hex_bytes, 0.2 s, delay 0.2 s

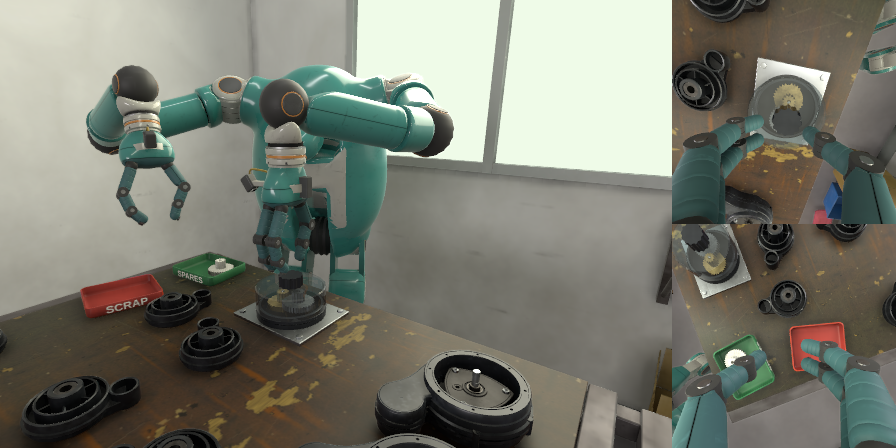R -320 175 684, 18 94 -27, -83 0 -56, 38, tips 0 -28 146, 12 27 146, -12 27 146. L -73 221 590, 1 100 -1, 49 1 87, 42, tips 0 29 145, 12 -30 146, -12 -30 146. Base. Camera 325, 0 27 96, 100 -1 0

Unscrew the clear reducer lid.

800800800800800800B2280080080080080080080080080080180288180280990AA23800800800800800800800800800800800800
